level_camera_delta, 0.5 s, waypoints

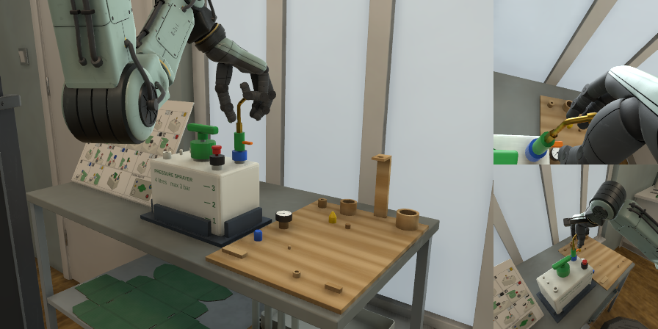R -7 118 931, 4 100 7, 92 -6 38, 36, tips 20 29 148, 31 84 150, 8 84 150, -13 49 80. Base. Camera 385, 0 24 97, 100 1 0

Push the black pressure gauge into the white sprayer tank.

R528454465500500500500t500500500i500500500m500500500r500500499 B500500500
